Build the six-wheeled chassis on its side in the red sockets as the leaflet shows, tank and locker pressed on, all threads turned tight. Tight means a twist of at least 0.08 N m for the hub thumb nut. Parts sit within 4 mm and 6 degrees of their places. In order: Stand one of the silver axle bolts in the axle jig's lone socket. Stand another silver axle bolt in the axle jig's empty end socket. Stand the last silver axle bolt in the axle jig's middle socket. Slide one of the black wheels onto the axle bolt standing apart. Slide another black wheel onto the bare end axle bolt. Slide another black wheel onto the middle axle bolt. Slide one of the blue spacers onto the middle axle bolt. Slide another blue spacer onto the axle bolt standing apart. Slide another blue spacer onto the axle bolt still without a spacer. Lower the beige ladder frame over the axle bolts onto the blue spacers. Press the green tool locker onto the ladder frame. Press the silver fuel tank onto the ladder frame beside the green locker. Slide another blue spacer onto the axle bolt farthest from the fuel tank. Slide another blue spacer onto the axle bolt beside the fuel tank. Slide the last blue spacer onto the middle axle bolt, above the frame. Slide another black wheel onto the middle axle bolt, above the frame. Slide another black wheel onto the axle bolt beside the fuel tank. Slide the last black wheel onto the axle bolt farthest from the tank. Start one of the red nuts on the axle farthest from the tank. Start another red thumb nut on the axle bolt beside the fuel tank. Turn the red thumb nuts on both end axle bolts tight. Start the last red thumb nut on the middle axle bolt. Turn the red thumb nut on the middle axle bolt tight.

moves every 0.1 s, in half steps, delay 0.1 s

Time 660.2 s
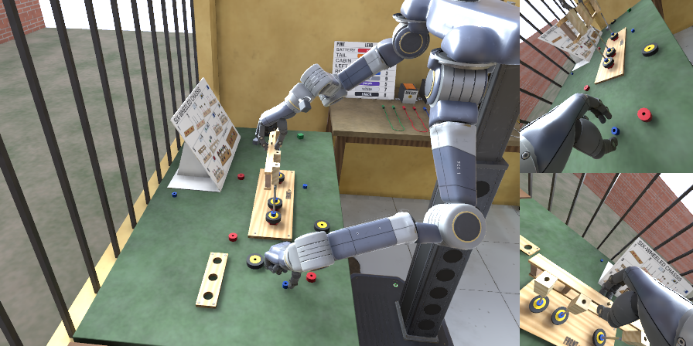C532 R513636506498600500400498510014t515531624i525561625m507561625r490543556l478541551e567615571 L522681416498600505541505409034t515478624i524429625m506429625r490460566l479461560e605625401

R504498504
R503498506498500498500
R502500504
R502502502
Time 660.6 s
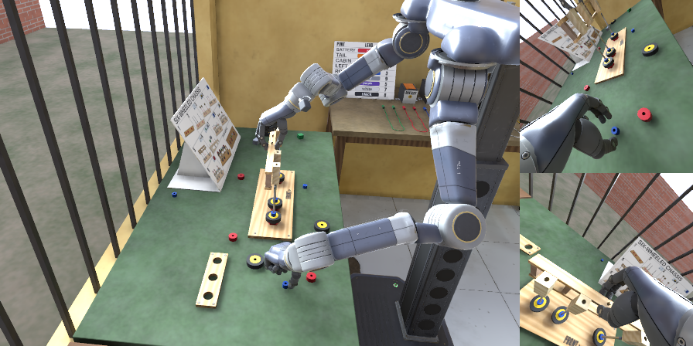C532 R513636507499600500400499510014t515531624i525561625m507561625r490543556l478541551e568615572 L522681416498600505541505409034t515478624i524429625m506429625r490460566l479461560e605625401

R504504502
hold
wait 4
R502498502500502500500
R502500502
